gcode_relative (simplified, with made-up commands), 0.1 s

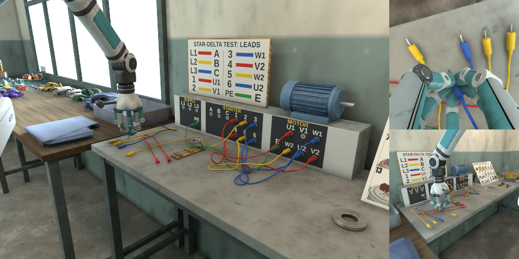R 500 363 69, 0 0 -100, 76 65 0, 10, tips 0 -11 142, 11 -3 145, 11 10 143, -10 9 143, -10 -3 145. Camera 290 -667 403, 40 86 -31, 91 -42 -1

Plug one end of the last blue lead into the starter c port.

G91 G1 X6.7 Y-1.1 Z12.3 A-0.1 B-1.2 C2.0 S0.0
